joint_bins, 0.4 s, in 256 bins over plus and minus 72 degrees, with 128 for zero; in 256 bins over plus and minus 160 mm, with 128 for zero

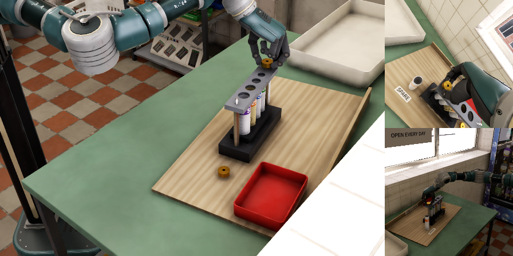R joints 79 44 -71 81 52 -76 50, 689 -242 181, -2 -1 -100, 97 -25 -2, 20, tips 17 29 124, 23 64 124, 6 64 125, -9 40 61, -21 40 55. Torso joints 694. Base. Camera 530 -1219 748, -3 79 -61, 100 -1 -5

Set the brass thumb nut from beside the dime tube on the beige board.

128 129 134 108 179 142 31 14 127 128 128 128 128 128 128 128 128 128 129 127 128 129 126 127 128 128 128
